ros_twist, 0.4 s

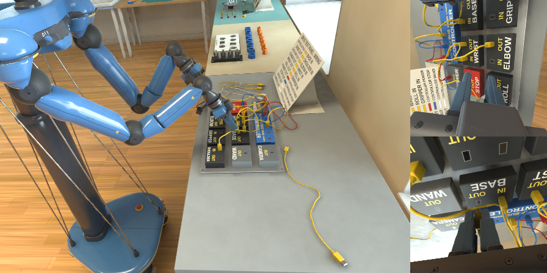R 676 40 111, 51 0 -86, -1 100 0, 12. L 556 209 191, 57 -14 -81, -78 21 -59, 25. Base. Camera 694 -951 807, -11 79 -60, 99 7 -9

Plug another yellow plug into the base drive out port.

right_twist: {linear: {x: 0.001, y: 0.001, z: -0.049}, angular: {x: 0.00, y: 0.00, z: 0.00}}
right_gripper: {position: 0.000}
left_twist: {linear: {x: 0.000, y: 0.000, z: 0.000}, angular: {x: 0.00, y: 0.00, z: 0.00}}
left_gripper: {position: 0.025}
cmd_vel: {linear: {x: 0.000, y: 0.000}, angular: {z: 0.000}}
